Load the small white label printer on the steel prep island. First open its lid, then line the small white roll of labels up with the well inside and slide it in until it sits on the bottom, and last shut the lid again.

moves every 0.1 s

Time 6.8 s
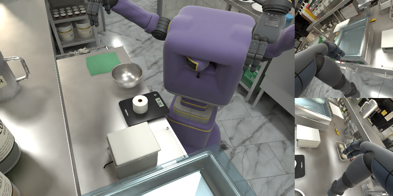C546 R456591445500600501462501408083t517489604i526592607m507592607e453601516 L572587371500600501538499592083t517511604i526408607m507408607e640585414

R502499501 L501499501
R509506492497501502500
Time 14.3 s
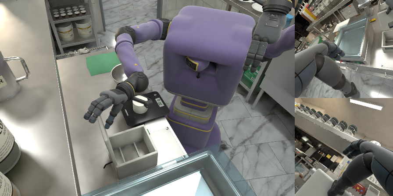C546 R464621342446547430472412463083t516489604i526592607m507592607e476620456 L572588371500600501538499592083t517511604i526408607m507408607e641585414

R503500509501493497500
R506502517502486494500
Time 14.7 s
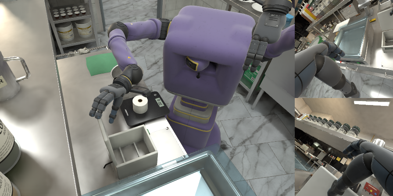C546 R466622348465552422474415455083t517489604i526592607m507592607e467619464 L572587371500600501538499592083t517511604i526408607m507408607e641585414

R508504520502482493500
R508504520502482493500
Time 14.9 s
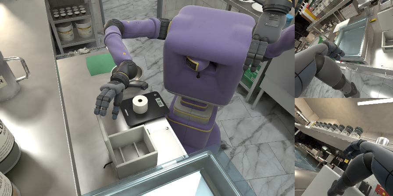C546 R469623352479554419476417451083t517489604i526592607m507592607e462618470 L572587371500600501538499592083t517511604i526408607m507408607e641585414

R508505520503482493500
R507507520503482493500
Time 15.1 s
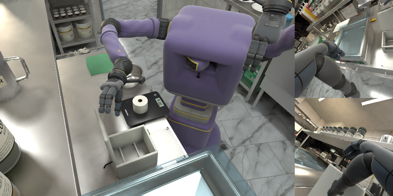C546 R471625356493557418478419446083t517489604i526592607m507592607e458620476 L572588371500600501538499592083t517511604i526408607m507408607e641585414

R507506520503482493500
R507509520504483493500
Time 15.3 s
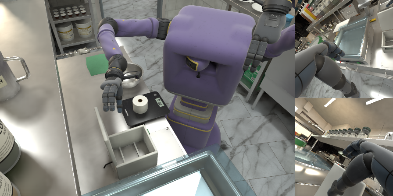C546 R472627360506558419482421441083t517489604i526592607m507592607e454621480 L572588371500600501538499592083t517511604i526408607m507408607e641585414

R506509520504483493500
R505510519505483493500
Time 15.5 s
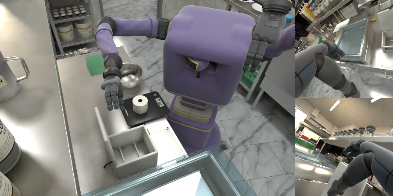C546 R474629364520560423485424437083t517489604i526592607m507592607e452622484 L572588371500600501538499592083t517511604i526408607m507408607e641585414

R504512519506483493500
R504512520506484493500
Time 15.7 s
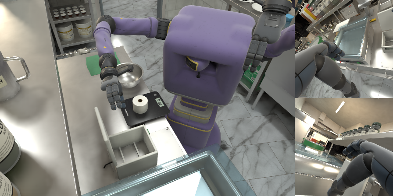C546 R475632368532562429490427432083t517489604i526592607m507592607e451622487 L572587371500600501538499592083t517511604i526408607m507408607e641585414

R502513521506484493500
R501513520507484493500
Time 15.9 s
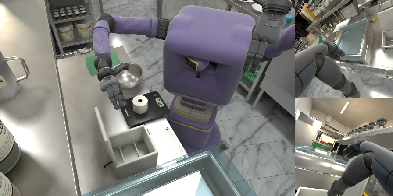C546 R475635373544563436494431428083t517489604i526592607m507592607e450621490 L572587371500600501538499592083t517511604i526408607m507408607e641585414

R501515521508484493500
R501515521508484493500e499503501
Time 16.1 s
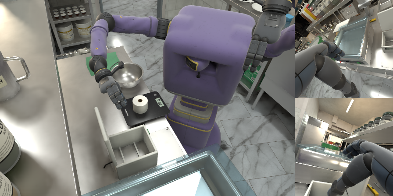C546 R476639377554564445500435424083t517489604i526592607m507592607e450620491 L572588371500600501538499592083t517511604i526408607m507408607e641585414

R500516522508484493500
R499517522509484493500
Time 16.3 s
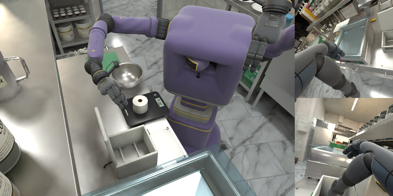C546 R476643382564563456505440420083t517489604i526592607m507592607e449621491 L572588371500600501538499592083t517511604i526408607m507408607e641585414

R499517522509484493500
R499517522510485494500
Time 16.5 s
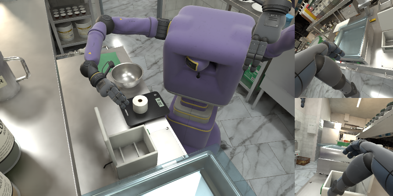C546 R476647387571563468512445418083t517489604i526592607m507592607e449623491 L572587371500600501538499592083t517511604i526408607m507408607e640585414

R499517522510485494500
R499517522510485494500e501514490
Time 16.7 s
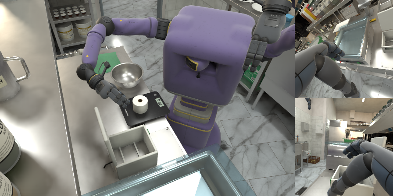C546 R475650391576562478517449416083t517489604i526592607m507592607e449624489 L572587371500600501538499592083t517511604i526408607m507408607e640585414

R499518521511485494500e502516488
R499518521511486494500
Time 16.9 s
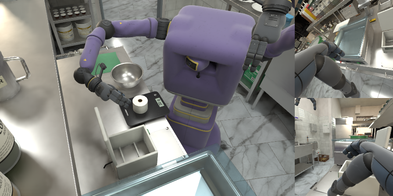C546 R475655397581558495526456414083t517489604i526592607m507592607e449627488 L572587371500600501538499592083t517511604i526408607m507408607e641585414

R500518520511486494500
R501518520512486494500
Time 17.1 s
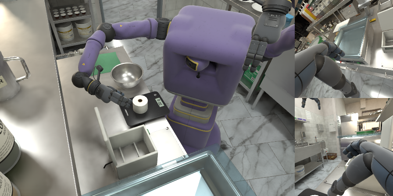C546 R475659401583554508533462414083t517489604i526592607m507592607e450630485 L572588371500600501538499592083t517511604i526408607m507408607e641585414

R503519519512486495500e505520483
R503519518511486495500
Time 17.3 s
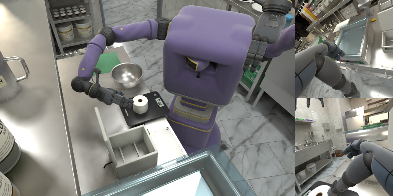C546 R475664406584550522541468415083t517489604i526592607m507592607e451633482 L572588371500600501538499592083t517511604i526408607m507408607e641585414

R505520516512486495500
R507519515512486495500
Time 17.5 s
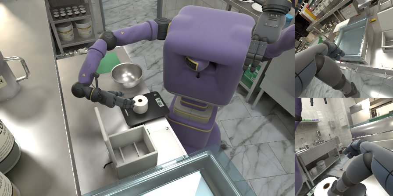C546 R476668409583544535549474417083t517489604i526592607m507592607e452637479 L572587371500600501538499592083t517511604i526408607m507408607e641585414

R509520514512486494500
R510520512511488494500
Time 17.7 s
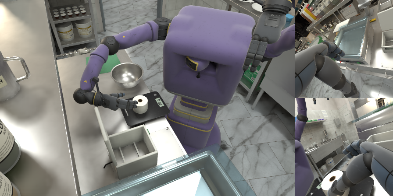C546 R478673412581537547556479420083t517489604i526592607m507592607e454641475 L572587371500600501538499592083t517511604i526408607m507408607e641585414

R507512508507492497500
R503503504
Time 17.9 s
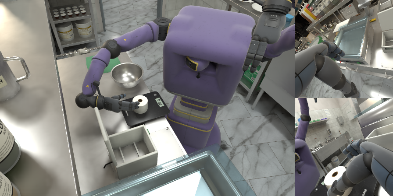C546 R479675413579533552559481422083t517489604i526592607m507592607e456644472 L572588371500600501538499592083t517511604i526408607m507408607e641585414

hold
hold
hold
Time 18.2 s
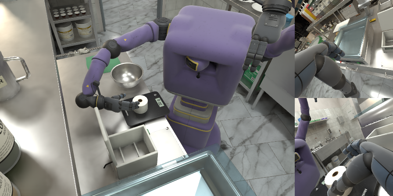C546 R479675413579533552559481422083t517489604i526592607m507592607e456644472 L572587371500600501538499592083t517511604i526408607m507408607e641585414

R502498501
R504504502
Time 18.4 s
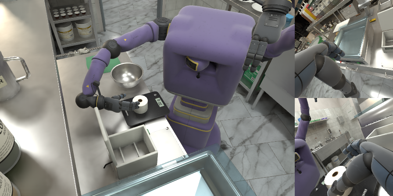C546 R479675413579533552560481422083t517489604i526592607m507592607e456644472 L572587371500600501538499592083t517511604i526408607m507408607e641585414

R509514502
R513520504
